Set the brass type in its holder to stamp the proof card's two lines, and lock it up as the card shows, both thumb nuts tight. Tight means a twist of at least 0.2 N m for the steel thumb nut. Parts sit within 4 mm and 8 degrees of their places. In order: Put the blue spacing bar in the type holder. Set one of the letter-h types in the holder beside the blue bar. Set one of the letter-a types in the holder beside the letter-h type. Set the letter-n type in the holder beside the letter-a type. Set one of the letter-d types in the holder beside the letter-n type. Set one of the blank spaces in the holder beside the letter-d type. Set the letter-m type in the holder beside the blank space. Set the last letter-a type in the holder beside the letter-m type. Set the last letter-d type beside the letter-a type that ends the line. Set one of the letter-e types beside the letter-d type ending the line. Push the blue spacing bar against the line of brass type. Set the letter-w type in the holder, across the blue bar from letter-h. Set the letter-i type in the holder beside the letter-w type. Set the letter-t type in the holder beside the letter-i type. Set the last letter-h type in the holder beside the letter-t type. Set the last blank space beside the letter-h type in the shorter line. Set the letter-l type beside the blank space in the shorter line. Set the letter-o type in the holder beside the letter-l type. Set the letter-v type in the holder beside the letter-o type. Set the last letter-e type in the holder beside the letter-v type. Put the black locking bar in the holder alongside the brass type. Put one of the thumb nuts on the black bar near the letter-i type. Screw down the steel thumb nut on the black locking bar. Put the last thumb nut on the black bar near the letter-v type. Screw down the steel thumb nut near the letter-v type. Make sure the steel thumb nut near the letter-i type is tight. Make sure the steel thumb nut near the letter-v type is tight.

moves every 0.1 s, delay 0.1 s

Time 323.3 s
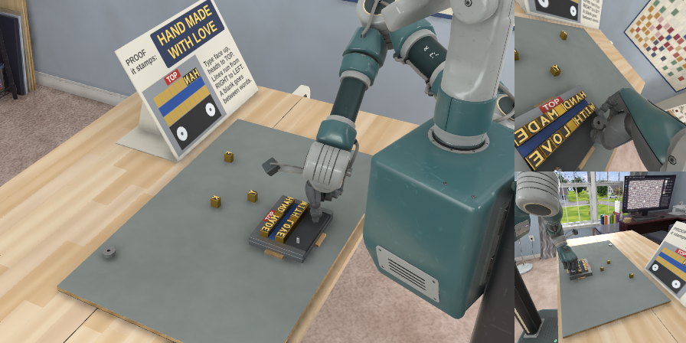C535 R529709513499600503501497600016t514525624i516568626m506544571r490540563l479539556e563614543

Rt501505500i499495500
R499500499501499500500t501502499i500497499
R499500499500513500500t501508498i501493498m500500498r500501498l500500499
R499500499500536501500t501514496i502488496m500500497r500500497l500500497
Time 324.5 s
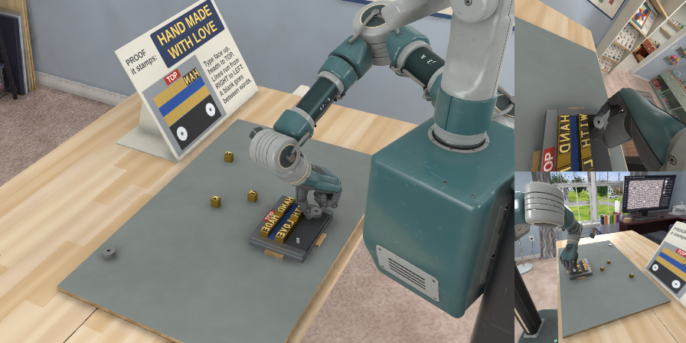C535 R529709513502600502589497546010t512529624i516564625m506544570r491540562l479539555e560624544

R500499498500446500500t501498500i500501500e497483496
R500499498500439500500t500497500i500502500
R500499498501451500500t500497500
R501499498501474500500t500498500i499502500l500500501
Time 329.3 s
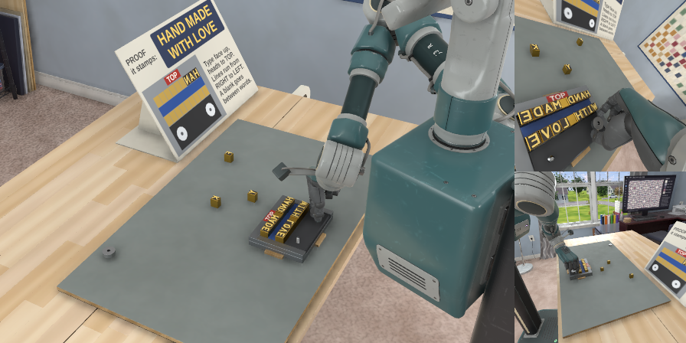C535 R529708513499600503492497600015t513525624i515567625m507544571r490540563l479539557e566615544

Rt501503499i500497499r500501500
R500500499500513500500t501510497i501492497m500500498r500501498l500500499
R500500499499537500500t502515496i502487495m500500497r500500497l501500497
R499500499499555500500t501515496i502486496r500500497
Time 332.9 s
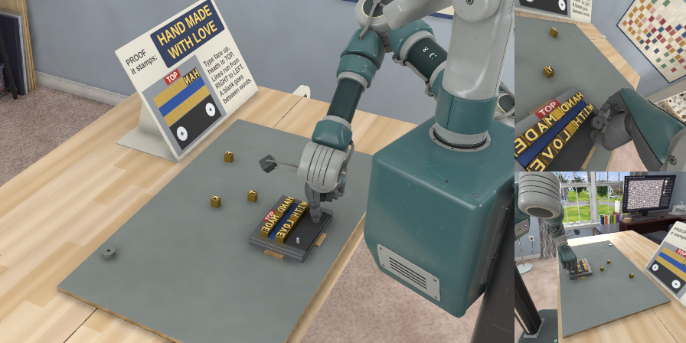C535 R529708512500600503521497598016t512524624i515567625m506544571r491540563l479539557e561617543

R500499499500488500500t502500500r499500502e504493499
R501500499500465500500m500499501l500500501e517490504
R502500498501459500500t501505500i500497500e526497510
R502499498501475500500i500492500
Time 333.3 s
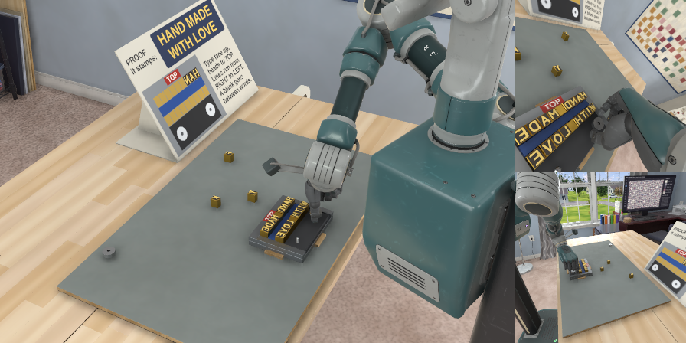C535 R529709513499600503501497600017t514524624i515568625m507544573r490540566l479539559e563615543

R500500499500492500500
Rt500499500i500497500
R499500499500513501500t501505499
R500500499500536501500t502511498i501494498m500500497r500500497l501501498
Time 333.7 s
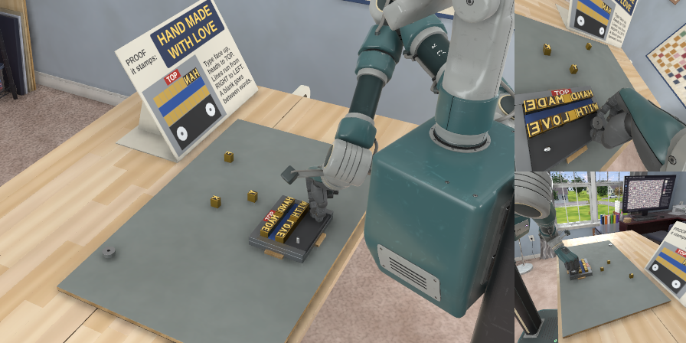C535 R529708513499600503478497598012t514526624i515564625m507543574r490540566l478539559e568615545

R499500498500555500500t502513497i501493497
R499500498500562499500t502510498i501494498m500500497l501501497
R500500499500562499500t502510498i501493498m500500497r500500497l501500498e489512497
R500499499500562500500t503510497i501490497m500500497l500500498e496501499
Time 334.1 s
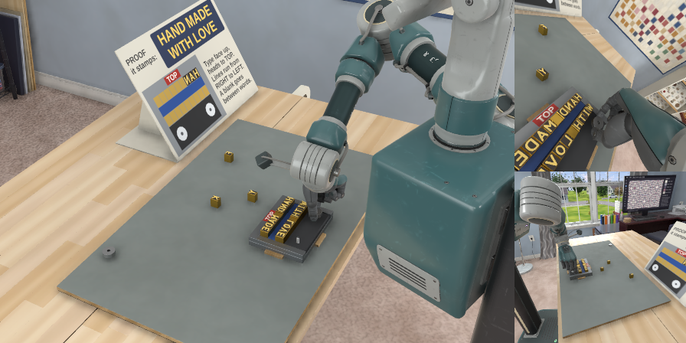C535 R529709512500600503542497591010t513529624i515564625m507543571r490540563l479540557e562623544

R500498499500550500500t502505499i501495499m500500499r500500499l500500499
R500499499499527500500t500500499i500501500m500500502r500500502l500500501
R500499499500495500500t500499500i500501500r500500502
R500499498500465500500t500498500i500502500e495489496
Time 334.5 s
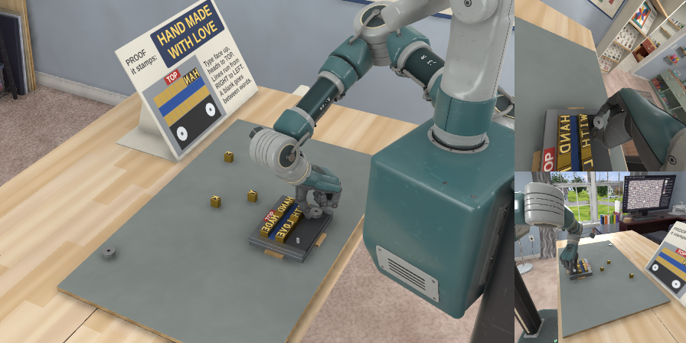C535 R529709513502600501589498546010t513529624i516564625m507543569r490540562l479540556e561625544

R500499498501446500500
R500499498501439500500i500501500
R501500498501438500500e510481501
R501500499500438500500t500499500m500500501r500500501l500500501
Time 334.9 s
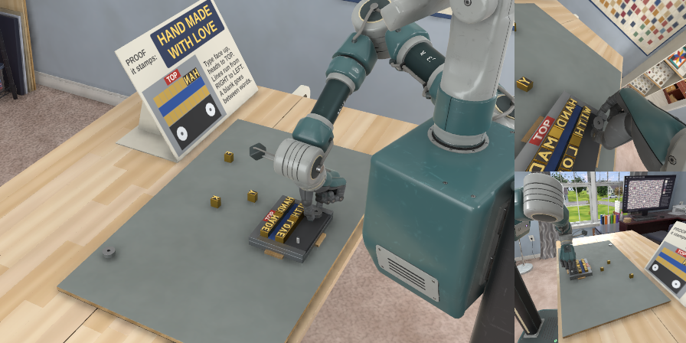C535 R529709513501600503544497590013t514527624i516566625m507543571r490540563l479540557e560619543

R500499498500451500500t501501500i499497500m499500503r500500503l500499503e526487508
R501499498501474500500t501500500
R500500498501492501500
Ri501496500e506507504
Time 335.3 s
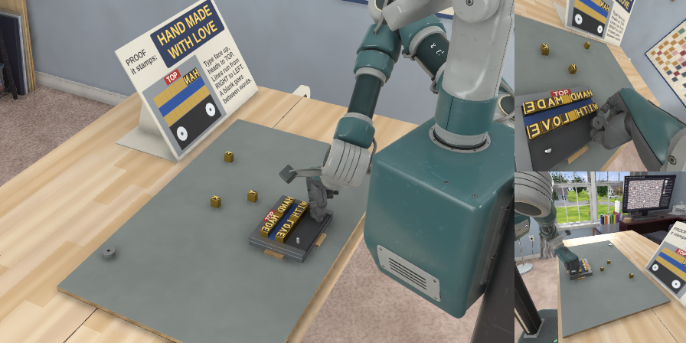C535 R529708513499600503481497598013t514526624i515566625m506543573r490540565l478539559e567614545

R499500499500513500500
R500500499499537500500i500498500
R499500499499555500500t501506499i500496499r500500499l500501499
R499500498500561500500t502512498i501491497m500500497r500500497l501501498e484522497
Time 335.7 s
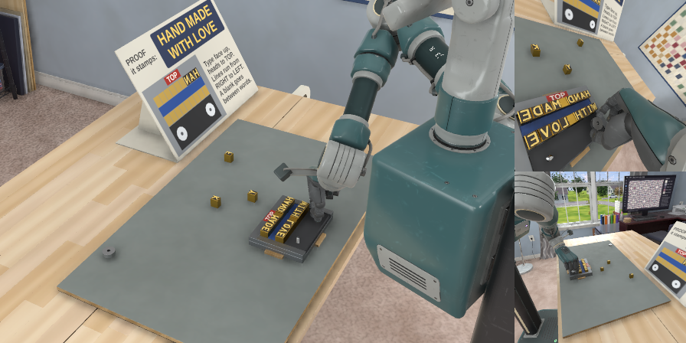C535 R529709513499600503500497600013t514525624i516563625m506543574r490540566l478539560e566619545

R501500498500561499500t502514497i502487496l501501497e490512498
R501499498500561499500m500500497r500500497
R500499498499549500500t501505499i501494498m500499500r500500499l500500499
R500499498500526500500t500499500i499500500m500500502r500500502l500500502
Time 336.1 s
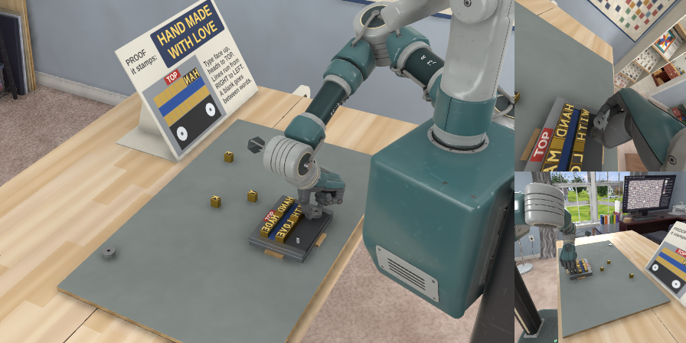C535 R529709513502600502576497565009t515529624i516563625m506543571r490540563l479540557e561626544

R500499498500495500500t500498500i500501500r500500502
R500499498500464500500t500497500i500502500e496489497
R500499498500445500500t500497500i500502500
R500499498501438500500
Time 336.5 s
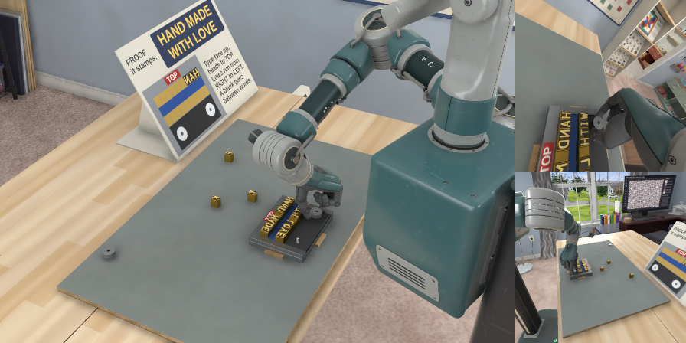C535 R529709513502600502577498563012t515527624i516566626m506543573r490540565l479540559e561626544

R500500499501438500500t500499500e511481501
R501500499501439500500i499502500m500500501r500500501
R501500498500452500500t500504500i499495500l500499501
R501499498500475500500
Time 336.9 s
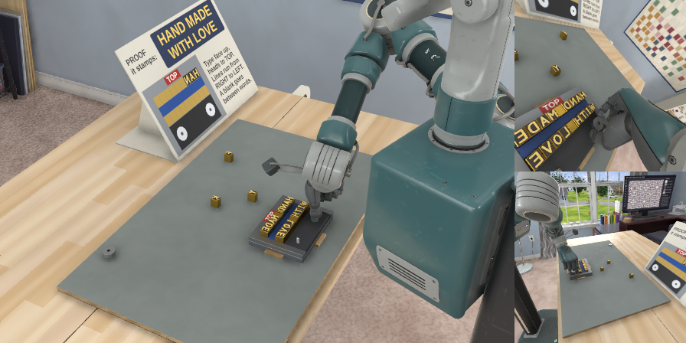C535 R529709513499600503501497600015t515525624i516567625m506544573r490540565l479540559e565618544

R500499498500492501500
Rt500502500
R500500499500513500500t501508498i501492497m500500499r500501499l500501499
R500500499500537500500t501513497i502486496m500500497r500500497l501500497e481512496
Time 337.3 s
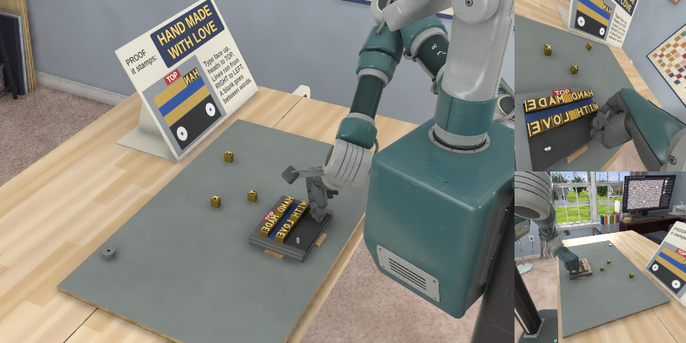C535 R529708513498600503478497598012t514526624i515564626m506543574r490540566l479539560e569615545

R499500499500555500500t502512497i502488496
R499500498500561500500t502513496i502488496m500500497r500500497l501501497
R500500499500562499500t503514496i502487495m500500497r500500497l501501497e490517498
R500499499499562499500m500500497r500500497e495503498
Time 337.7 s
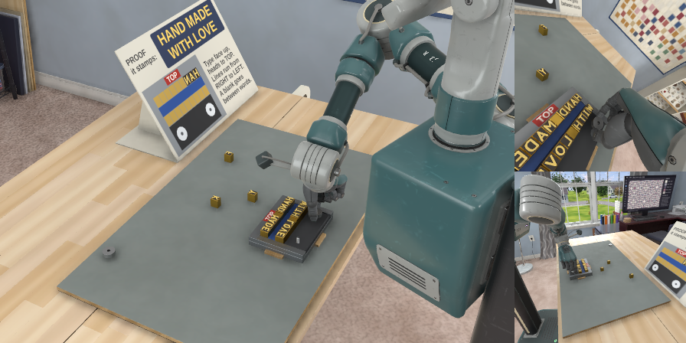C535 R529709513500600503541498591011t514528624i515563625m506544571r490540563l479539557e562622544

R499499499500550500500t501507499i501493499m500500499r500500499l500499500
R499499499500527500500t499500500i500500501m500500502r500500502l500499502
R500499499500496500500t500499500i500501500r500500502
R500499498500465500500t500498500i500501499e496489497
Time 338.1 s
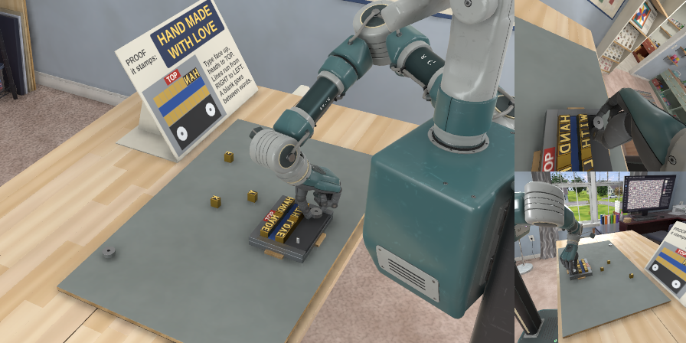C535 R529709513502600501589497546011t513528624i515565626m506544569r490540561l479539556e561624544

R500499498501445500500t501498500i500502499
R500499498501438500500t500497500
R500500498500438500500t500499500i500502500e511480501
R501500499500439500500
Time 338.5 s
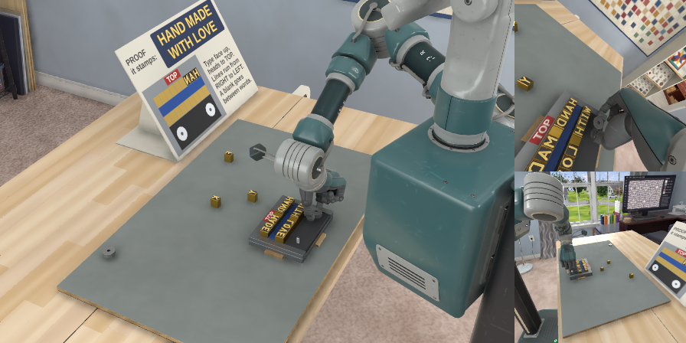C535 R529709513501600503543497590015t514525624i515567625m506544571r491540562l479539557e560619542

R501499498501452500500t501505500i500496500m500500503r500500504l500500503e526490509
R501499498501475501500i500496500e522502510
R499500498500493501500i500496500m500500503e513509507
R499500499500499500500t501499500e509509505
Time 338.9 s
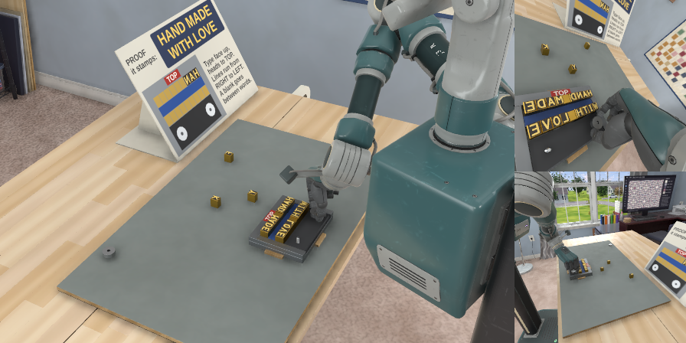C535 R530708513499600503481497598013t514527624i515566625m506544572r491540564l479539558e568615545

R499500499500513500500t501504499i500495499r500501499e498512502
R500500499500536500500t501510498i501490497m500500497r500500497l500500498e482514496
R499500499500555500500t502515496i502487496l501500497e476516494
R499500498500562500500i502489496m500500497r500500497
